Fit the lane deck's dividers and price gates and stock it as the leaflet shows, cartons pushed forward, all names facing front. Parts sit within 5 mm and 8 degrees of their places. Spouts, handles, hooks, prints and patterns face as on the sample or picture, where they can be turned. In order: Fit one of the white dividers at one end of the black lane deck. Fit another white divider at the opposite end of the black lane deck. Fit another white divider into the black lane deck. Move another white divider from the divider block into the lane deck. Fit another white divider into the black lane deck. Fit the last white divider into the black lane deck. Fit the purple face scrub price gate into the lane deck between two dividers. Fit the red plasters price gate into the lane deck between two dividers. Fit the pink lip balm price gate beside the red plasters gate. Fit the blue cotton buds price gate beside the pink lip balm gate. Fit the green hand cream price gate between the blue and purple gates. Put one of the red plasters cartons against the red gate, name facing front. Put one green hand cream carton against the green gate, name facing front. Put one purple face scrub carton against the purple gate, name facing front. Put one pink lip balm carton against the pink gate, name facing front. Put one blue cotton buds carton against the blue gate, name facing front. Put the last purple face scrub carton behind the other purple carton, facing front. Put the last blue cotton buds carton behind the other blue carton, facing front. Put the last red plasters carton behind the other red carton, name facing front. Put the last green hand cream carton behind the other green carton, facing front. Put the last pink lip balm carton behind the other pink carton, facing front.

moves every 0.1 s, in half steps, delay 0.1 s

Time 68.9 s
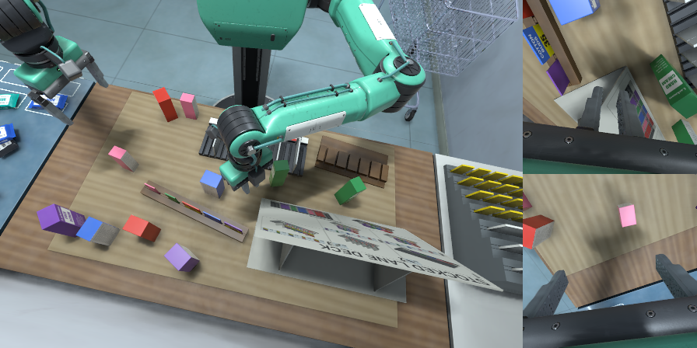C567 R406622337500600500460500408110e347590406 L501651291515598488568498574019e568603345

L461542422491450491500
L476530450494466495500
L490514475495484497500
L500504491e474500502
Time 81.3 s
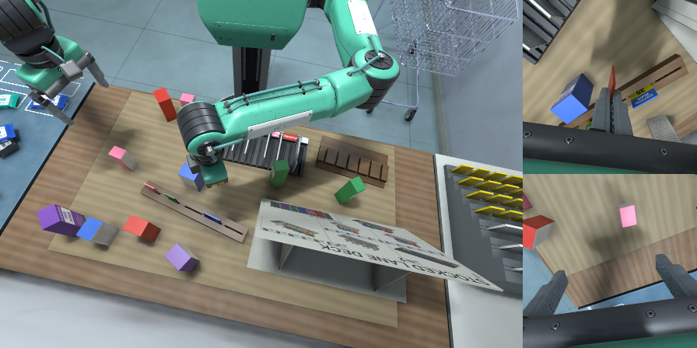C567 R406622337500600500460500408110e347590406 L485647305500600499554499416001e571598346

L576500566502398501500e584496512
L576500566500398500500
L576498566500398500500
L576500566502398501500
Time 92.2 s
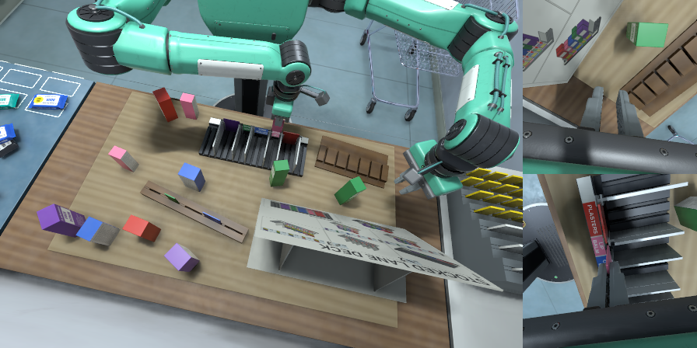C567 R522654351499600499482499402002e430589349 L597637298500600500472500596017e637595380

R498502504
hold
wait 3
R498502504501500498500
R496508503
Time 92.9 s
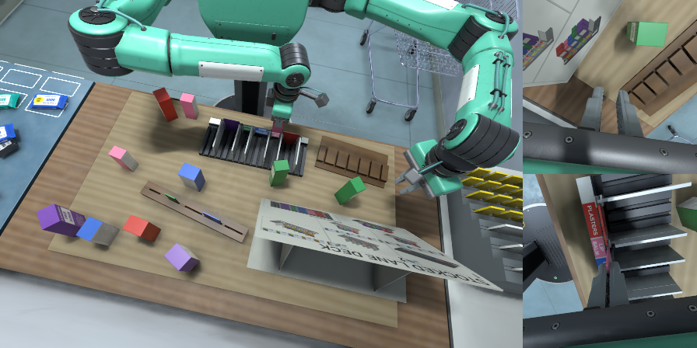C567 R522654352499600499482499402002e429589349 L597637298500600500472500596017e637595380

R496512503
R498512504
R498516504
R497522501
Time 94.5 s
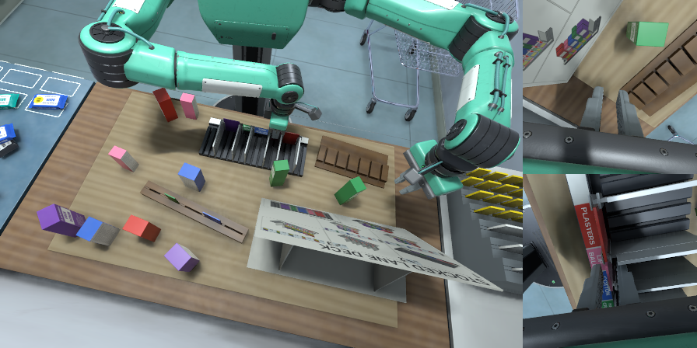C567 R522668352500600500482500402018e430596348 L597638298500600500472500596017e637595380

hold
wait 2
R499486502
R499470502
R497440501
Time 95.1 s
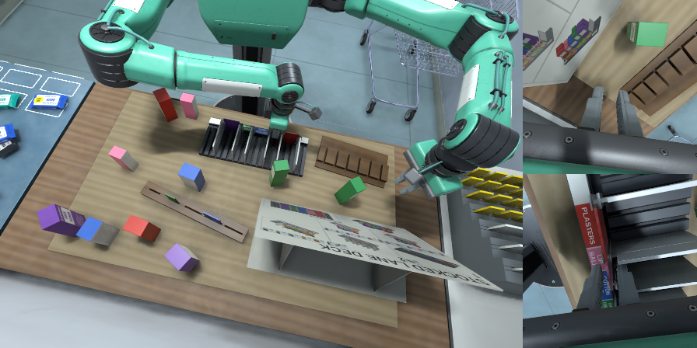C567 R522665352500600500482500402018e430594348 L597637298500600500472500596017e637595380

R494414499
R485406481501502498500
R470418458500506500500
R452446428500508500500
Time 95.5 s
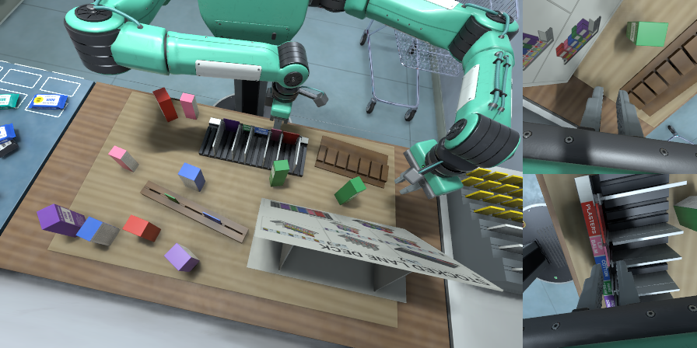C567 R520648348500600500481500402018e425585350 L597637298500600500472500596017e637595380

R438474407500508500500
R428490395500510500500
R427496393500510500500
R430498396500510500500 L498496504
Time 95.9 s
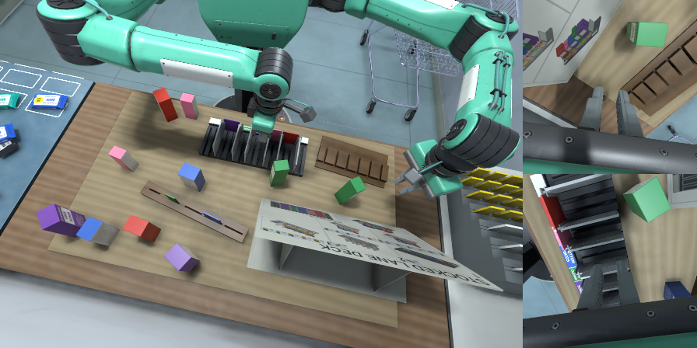C567 R506643327500600500474500403018e415587352 L597637298500600500472500596017e637595380

R430498395497510501500
R430498395497510501500e490506502
R430498396500510500500e501506498
R431496397498510499500
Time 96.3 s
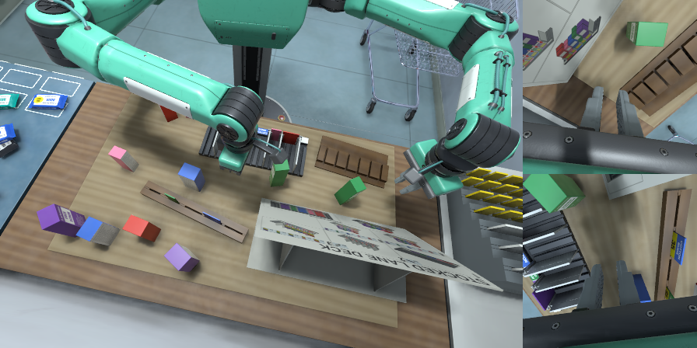C567 R492643304500600501467501406018e411588352 L597637298500600500472500596017e637595380

R435498404497510501500
R450500427497508501500
R466502449
R481518475497502501500
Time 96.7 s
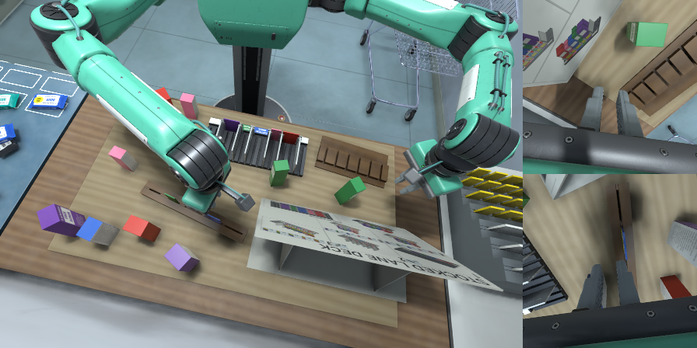C567 R479643285500600500461500408018e414590352 L597637298500600500472500596017e637595380

R492538494
R497558501
R499566502500500500500
R499552502
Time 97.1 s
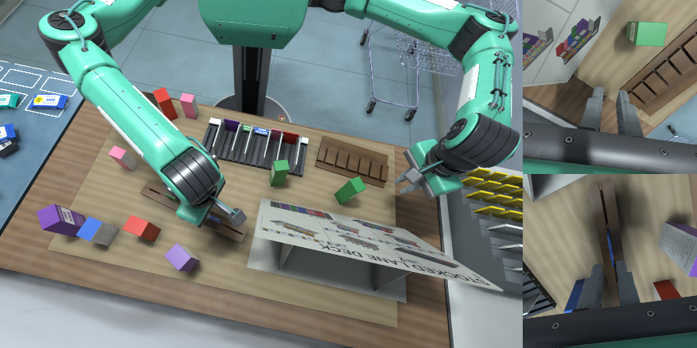C567 R478653282500600500460500408018e414596351 L597637298500600500472500596017e637595380

R498528504
R498510504
hold
hold
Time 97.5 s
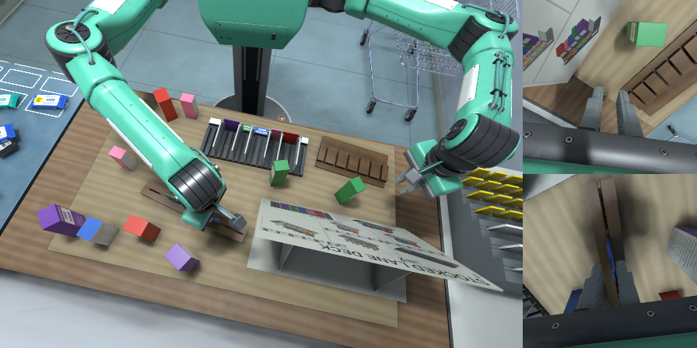C567 R478659282500600500460500408018e413598351 L597637298500600500472500596017e637595380

hold
R497512501
R497524501500502500500
R497530501
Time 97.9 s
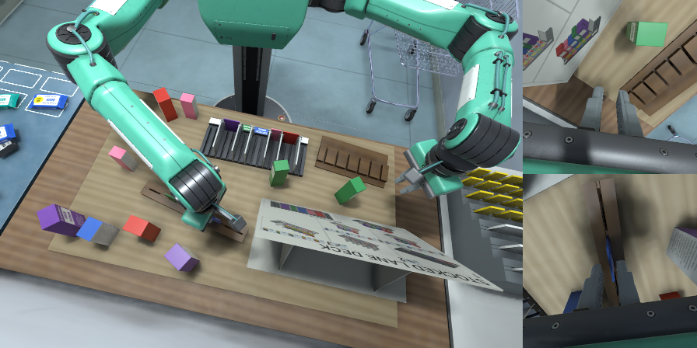C567 R478662282500600500460500408018e414600350 L597637298500600500472500596017e637595380

R497528501
R499516502
R498504504
hold
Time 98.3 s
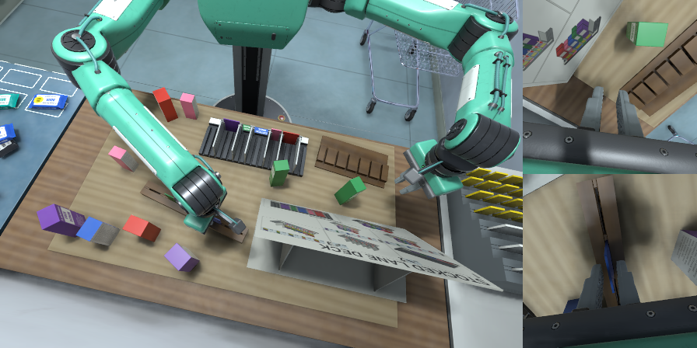C567 R478666282500600500459500409018e414602350 L597637298500600500472500596017e637595380

R496498503500500500482
hold
R499498502
hold
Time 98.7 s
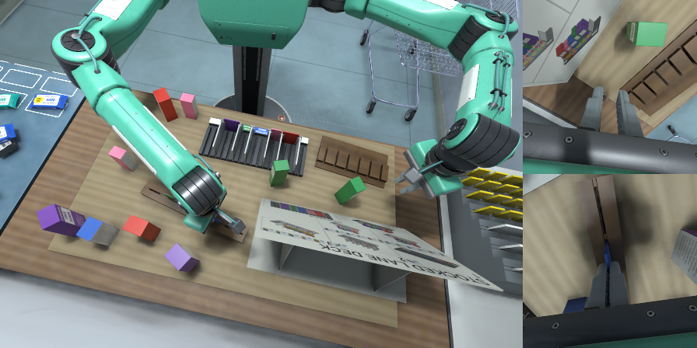C567 R478666282500600500459500409002e414602350 L597637298500600500472500596017e637595380

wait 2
R498488504
R498472504
R499442502
R499418502
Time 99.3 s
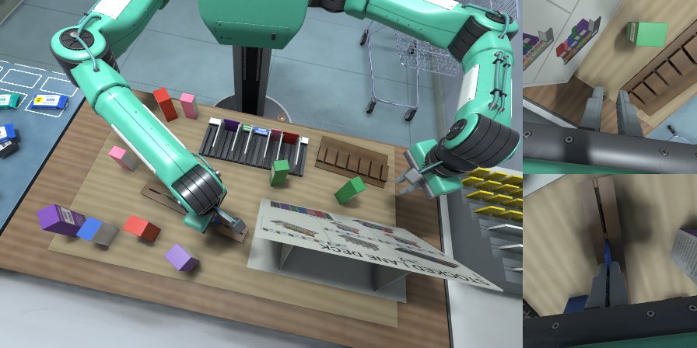C567 R478662282500600500459500409002e414599350 L597637298500600500472500596017e637595380

R498416504
R502430510
R511456531501498498500
R523480557501494498500
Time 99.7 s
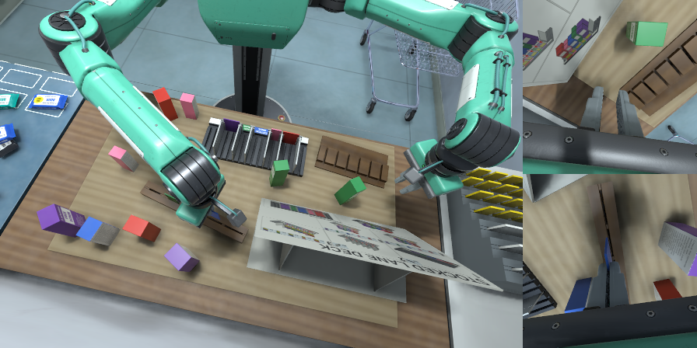C567 R479645283500600500460500409002e413592351 L597637298500600500472500596017e637595380

R533496584500492500500e478486509
R544496606500490500500
R549496615500490500500
R551498616500490500500
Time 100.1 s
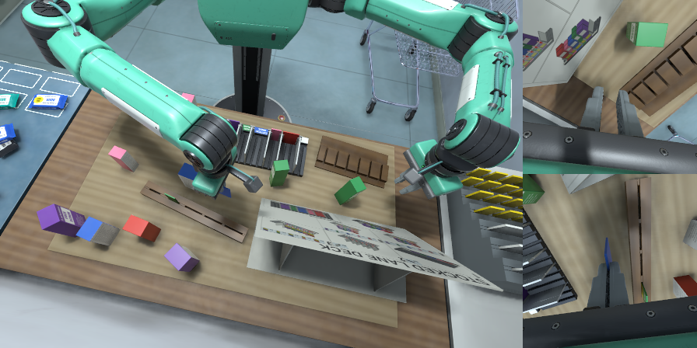C567 R487644302500600499466499406002e407588354 L597637298500600500472500596017e637595380

R552500614503490499500
R552500617503490499500
R551498619502490501500
R551496616500490500500
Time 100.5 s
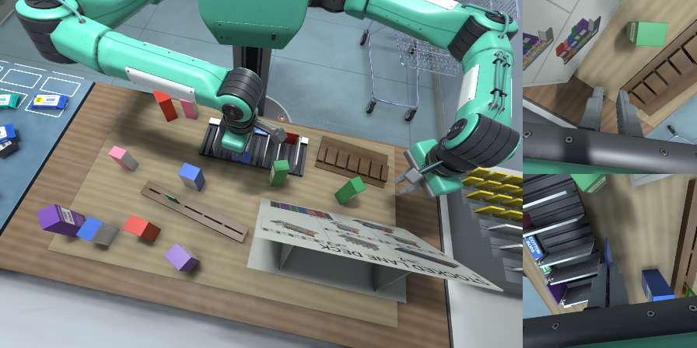C567 R498645327500600499473499404002e409586354 L597637298500600500472500596017e637595380

R547498610501490498500e532488494
R542500598503490499500
R532500573502492501500
R520504549
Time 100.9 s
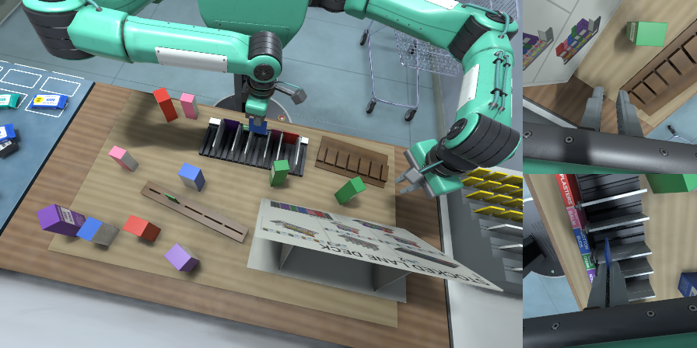C567 R508645350499600500480500402002e416584352 L597637298500600500472500596017e637595380

R508520524501498498500
R500536509
R496534503
R499524502
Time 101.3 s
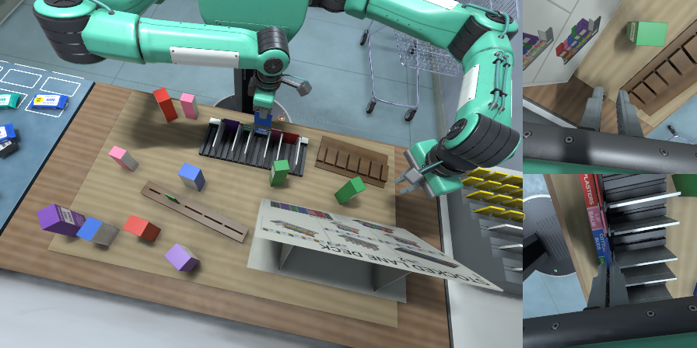C567 R510650354500600500482500402002e417587351 L596637298500600500472500596017e637595380

R499512502
hold
hold
hold
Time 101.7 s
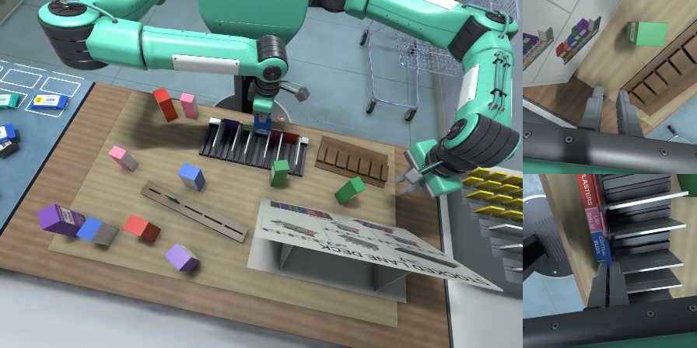C567 R510652354500600500482500402002e417588351 L597637298500600500472500596017e637595380

R496502503
R496508503499502502500
R498512504
R499512502
R499516502
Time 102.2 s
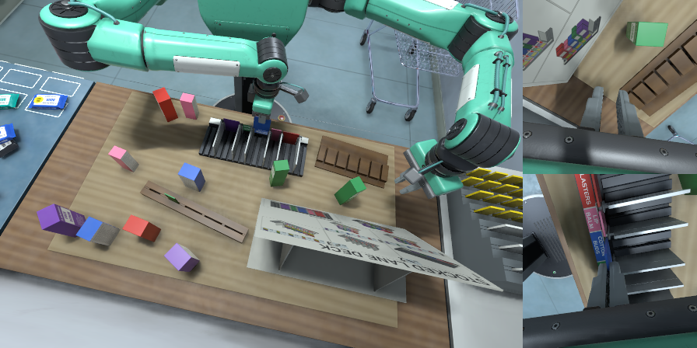C567 R510655354499600500481500402002e418589351 L597637298500600500472500596017e637595380

R498522504
R498532504
R497540501
R497536501
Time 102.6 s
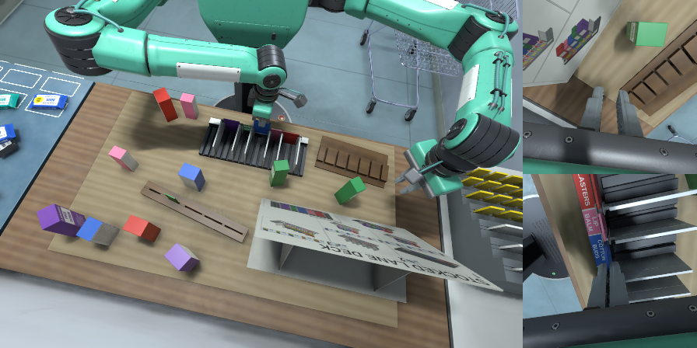C567 R510661354499600500481500402002e418593350 L597637298500600500472500596017e637595380

R499526502
R499512502
hold
R496502503
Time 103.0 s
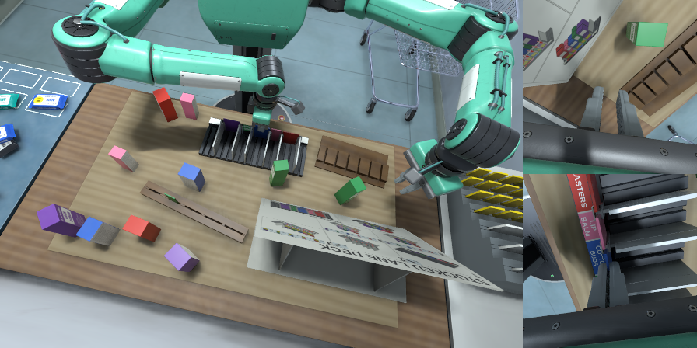C567 R510665354499600500481500402002e418595350 L596637298500600500472500596017e637595380

hold
R496502503500500500516
hold
hold
hold
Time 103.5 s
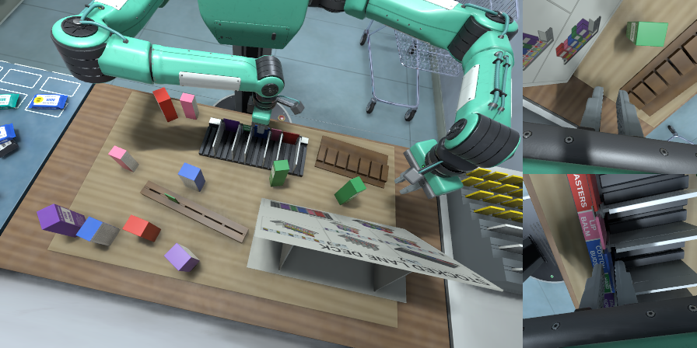C567 R510666354500600500481500402018e418595350 L597637298500600500472500596017e637595380

hold
hold
R499484502
R497468501
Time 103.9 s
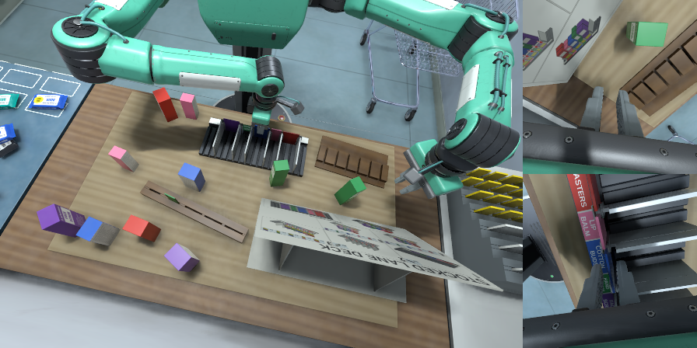C567 R510665354499600500481500402018e418595350 L597637298500600500472500596017e637595380

R496446500
R491432495e491460509
R472446476500502500500
R450470454500506500500
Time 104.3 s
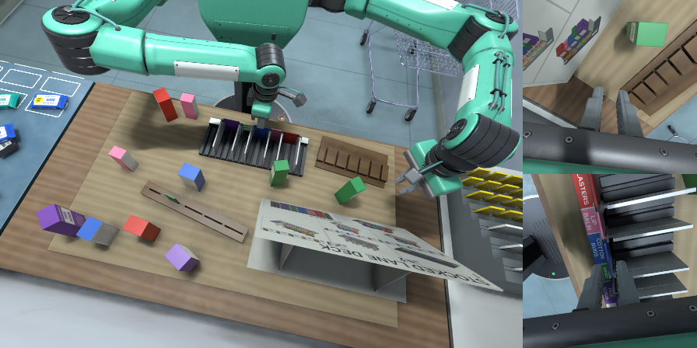C567 R509654353499600499481499402018e415588352 L597637298500600500472500596017e637595380

R426488433500508500500
R411496419500508500500
R405498413500510500500
R403498412500510500500
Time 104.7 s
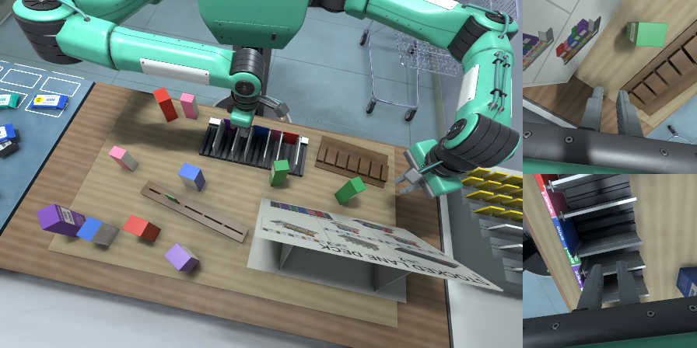C567 R492652337500600500475500403018e399589356 L596637298500600500472500596017e637595380

R404498415500510500500
R404498415498510499500
R403498412498510499500e464508517
R403498412499510502500e472504515
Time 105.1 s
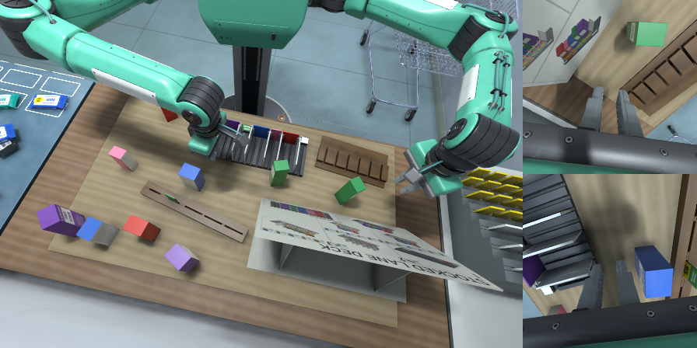C567 R472651317500600500468500405018e388592361 L597637298500600500472500596017e637595380

R409496415499510502500e481506511
R414500422498508499500e488510505
R435516442498506499500
R455532461
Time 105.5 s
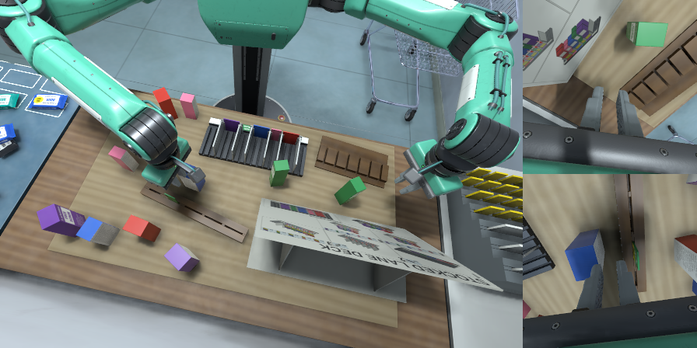C567 R453652299500600500461500408018e384594363 L597637298500600500472500596017e637595380

R478534482499502502500
R494526495
R500512500
hold
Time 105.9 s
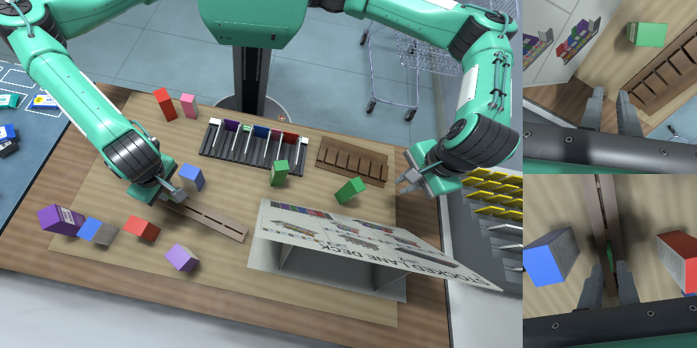C567 R449658295500600500460500408018e384597363 L596637298500600500472500596017e637595380

hold
R498512504498500499500
R498526504498502499500
R499538502
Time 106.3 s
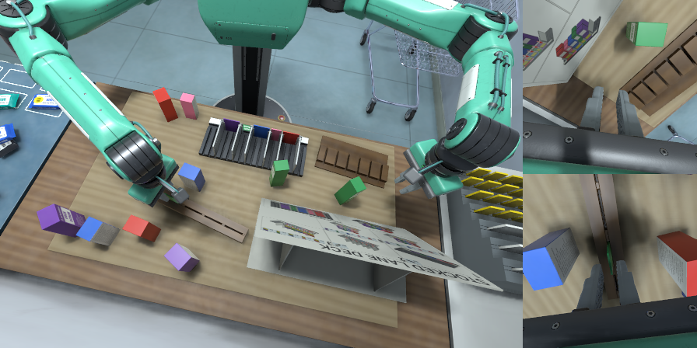C567 R449661295500600500460500408018e384598363 L597637298500600500472500596017e637595380

R499538502
R499526502
hold
hold
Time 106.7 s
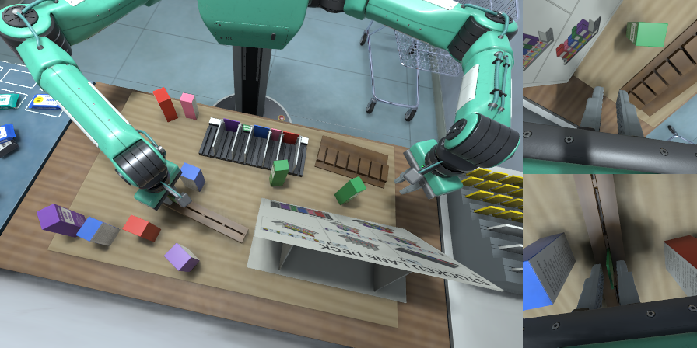C567 R449668295500600500459500409018e384601363 L596637298500600500472500596017e637595380

R498496504500500500482
hold
R499498502
hold
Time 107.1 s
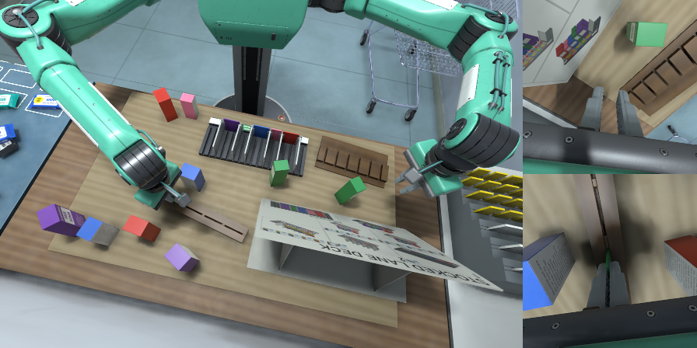C567 R449667295500600500459500409002e384601363 L596637298500600500472500596017e637595380

hold
hold
R499488502
R499472502
R499438502
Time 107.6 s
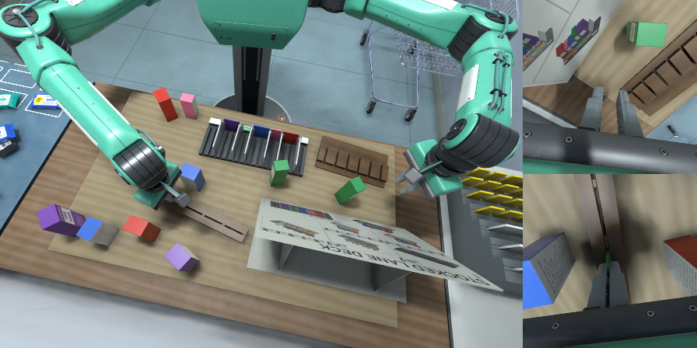C567 R449665295500600500459500409002e384600363 L596637298500600500472500596017e637595380

R502410505
R509398514500498500500
R521410529500496500500e508456502
R543436556500494500500e504462505
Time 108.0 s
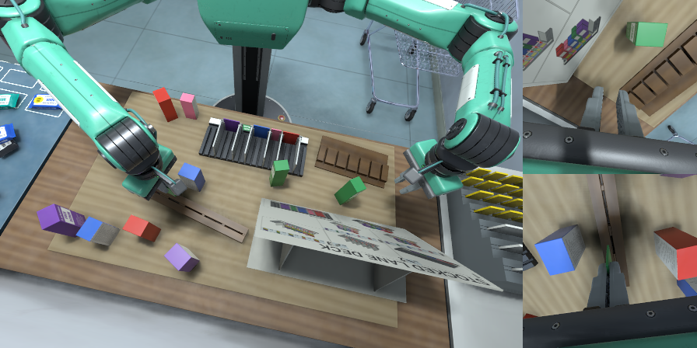C567 R451645298500600499460499408002e384590364 L596637298500600500472500596017e637595380

R564466582500492500500
R576486597500490500500
R580494602503488499500
R584498604503488499500
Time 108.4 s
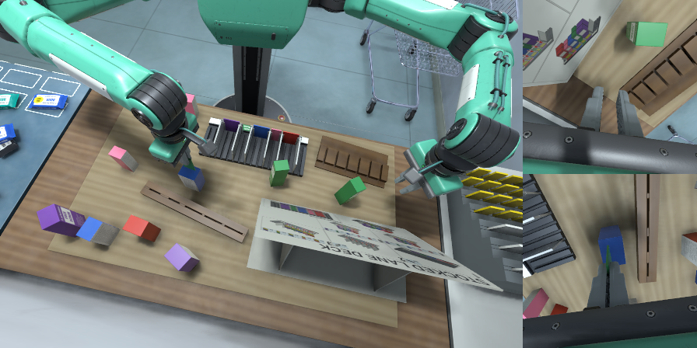C567 R466641317500600499467499405002e385586364 L597637298500600500472500596017e637595380

R584500604500488500500
R582500603500488500500e541484481
R582500603501488498500
R579500601503488499500
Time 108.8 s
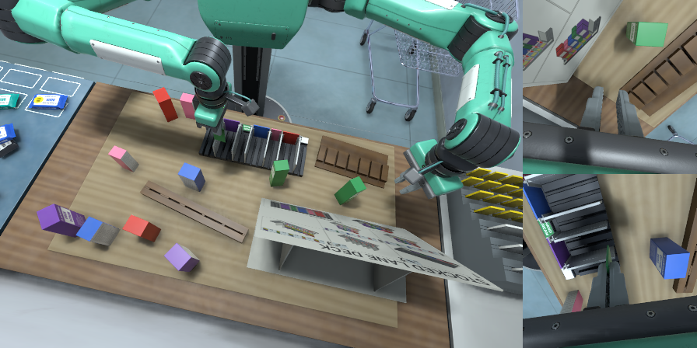C567 R484641339500600499476499403002e393583360 L597637298500600500472500596017e637595380

R573502594503490499500
R556510571501492498500
R538522549501494498500
R519544525
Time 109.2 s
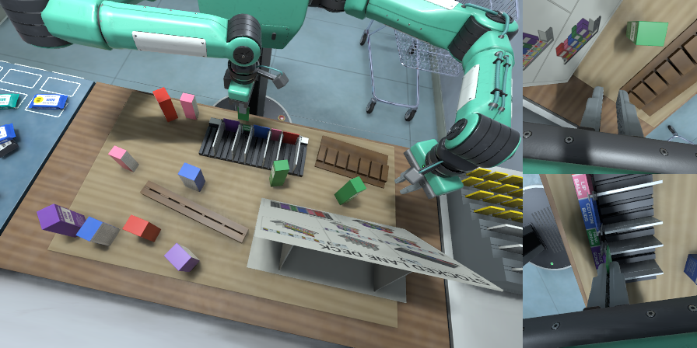C567 R497644355500600500482500402002e404582356 L597637298500600500472500596017e637595380

R502560510
R498552504
R499528502e502512496
R499510502
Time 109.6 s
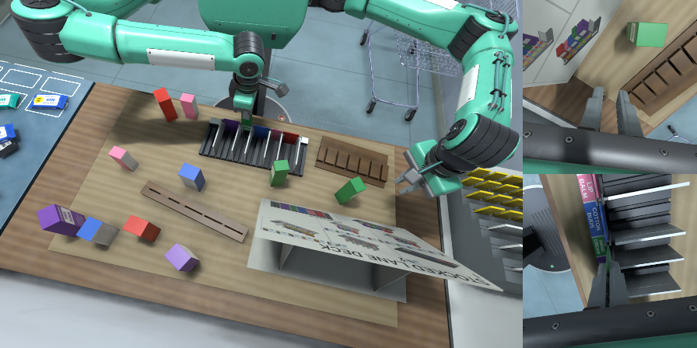C567 R498654356500600500482500402002e405588354 L596637298500600500472500596017e637595380

R498500504
hold
hold
hold
hold
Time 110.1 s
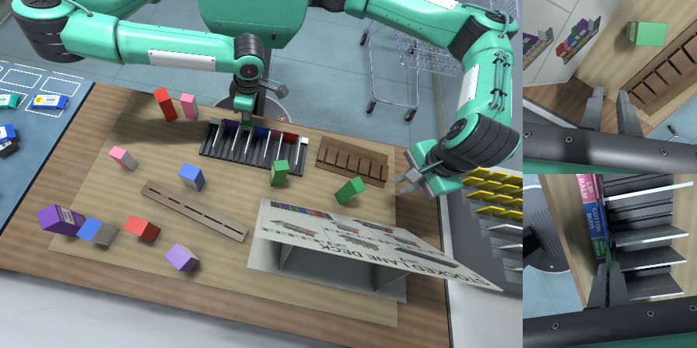C567 R498654356500600500482500402002e405587354 L597637298500600500472500596017e637595380

R497504501
R497508501499500502500
R497512501
R499514502
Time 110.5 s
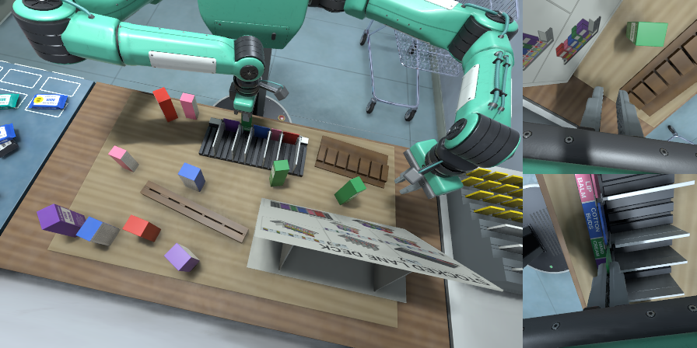C567 R498656356499600500483500402002e406588354 L597637298500600500472500596017e637595380

R498516504
R498520504
R498530504
R497540501
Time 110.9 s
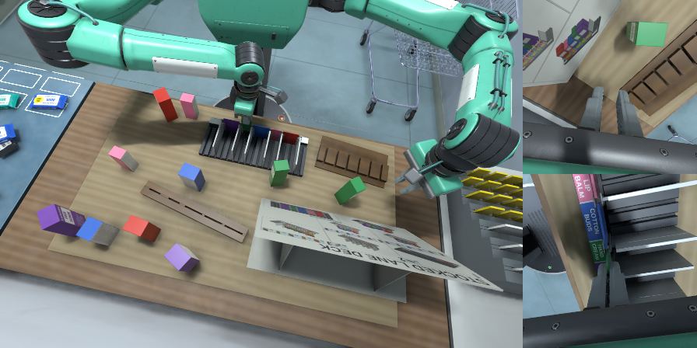C567 R498661356499600500482500402002e406591353 L597637298500600500472500596017e637595380

R497536501498500499500
R499526502
R498512504
hold
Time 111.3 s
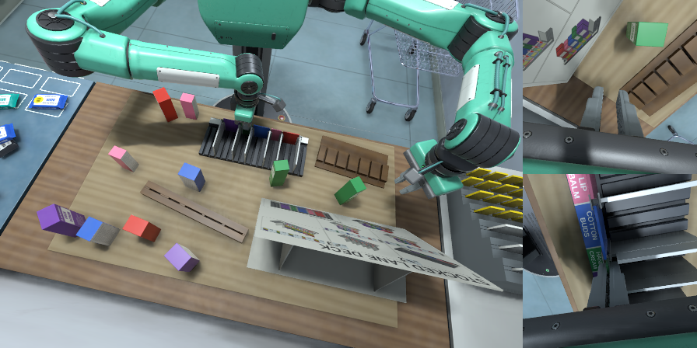C567 R498667356500600499482499402002e407595353 L597637298500600500472500596017e637595380

hold
hold
R497502501502500501516
hold
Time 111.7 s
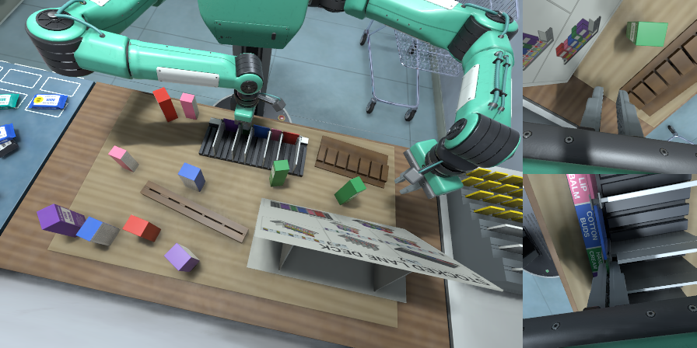C567 R498667356500600499482499402005e407595353 L597637298500600500472500596017e637595380

hold
hold
R498498504
hold
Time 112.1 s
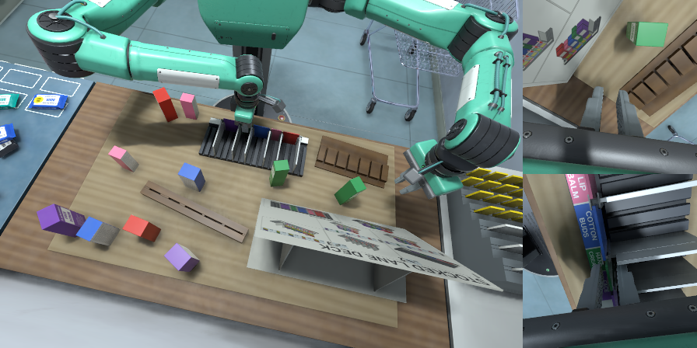C567 R498667356499600500482499402018e407595353 L597637298500600500472500596017e637595380

hold
hold
R499488502
R499474502
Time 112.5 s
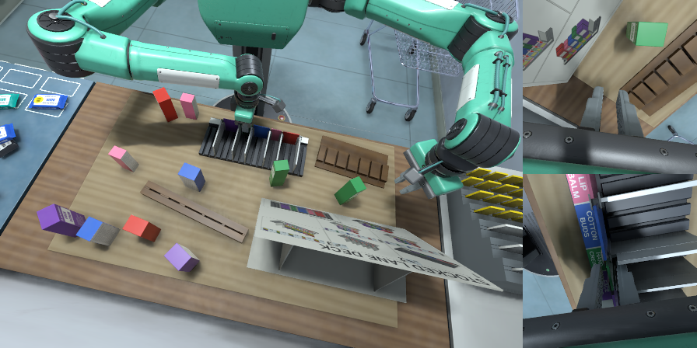C567 R498667356499600500482499402018e407595353 L597637298500600500472500596017e637595380

R497448501
R494430504500502500535
R481436506499506502500e482460513
R463452510501512503500
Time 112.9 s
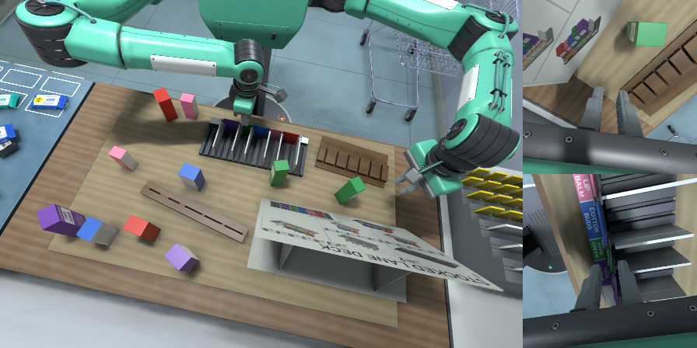C567 R496654356499600499480499402043e404587355 L597637298500600500472500596017e637595380

R430474518503524508500
R400490528503536511500
R382496532505542512500
R377498534507544513500e404494556
